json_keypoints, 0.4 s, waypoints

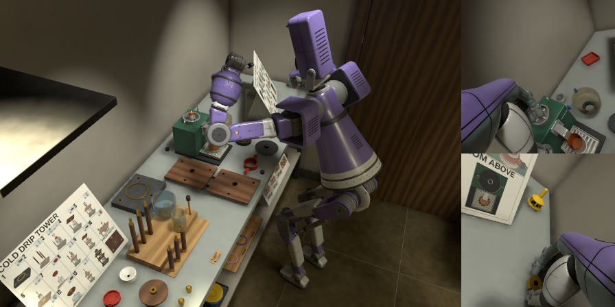R 582 -565 16, 1 -9 -100, 100 8 0, 21, tips 15 28 125, 23 65 125, 6 64 125, -10 40 66. L 418 251 384, 0 0 -100, -99 15 0, 43, tips 15 -18 124, 24 -75 126, 6 -76 125, -10 -40 66. Base. Camera -661 1356 1313, 53 -57 -64, -73 -69 1
{"right": {"points": [580.6, -554.0, 135.1, 561.4, -566.6, 15.5, 602.1, -563.1, 15.6], "thumb": [15.2, 28.3, 124.5], "index": [23.3, 64.6, 125.3], "middle": [6.3, 63.7, 125.5], "ring": [-9.9, 40.1, 66.1]}, "left": {"points": [417.8, 250.9, 504.3, 387.2, 255.2, 384.2, 449.2, 245.9, 384.5], "thumb": [14.6, -17.7, 124.0], "index": [23.6, -75.1, 125.6], "middle": [6.1, -75.6, 125.1], "ring": [-9.9, -40.2, 66.2]}, "base": [0.0, 0.0, 0.000]}

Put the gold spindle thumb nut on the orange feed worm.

{"right": {"points": [578.5, -547.1, 172.4, 568.3, -559.0, 52.9, 590.6, -557.1, 53.0], "thumb": [16.2, 43.1, 120.7], "index": [22.4, 57.4, 123.0], "middle": [5.7, 56.5, 122.0], "ring": [-9.9, 40.1, 60.8]}, "left": {"points": [417.9, 250.7, 504.4, 387.6, 255.0, 384.3, 449.0, 245.8, 384.5], "thumb": [14.7, -18.6, 124.0], "index": [23.6, -74.5, 125.6], "ring": [-9.9, -40.2, 66.3]}, "base": [0.1, -0.1, 0.000]}
